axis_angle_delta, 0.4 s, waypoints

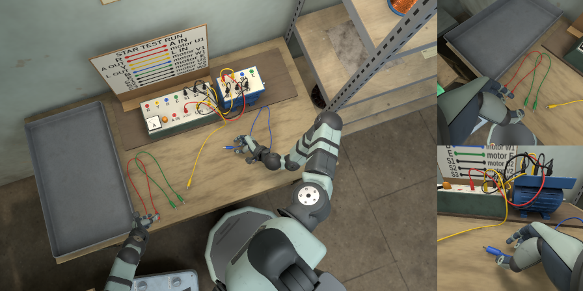R 402 -278 849, 50 50 -71, 70 -71 0, 18, tips 13 18 104, 13 61 105, 5 37 62, -8 34 56. L 429 152 1012, -7 -75 -65, -57 -51 65, 17, tips 13 -19 104, 13 -60 105, 5 -37 62, -8 -34 56. Base. Camera 220 25 2268, 16 -17 -97, -74 -68 0

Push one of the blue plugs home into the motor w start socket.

right position: 1.4 1.2 -1.4; rotation: -0.76 0.62 -0.20 2.6; gripper: 1.3; thumb: 0.0 0.3 0.0; index: 0.1 -0.4 0.0; middle: 0.0 0.0 0.1; ring: 0.0 0.0 0.0
left position: 0.0 0.0 0.0; gripper: 1.7; thumb: 0.0 0.0 0.0; index: 0.0 0.0 0.0; middle: 0.0 0.0 0.0; ring: 0.0 0.0 0.0
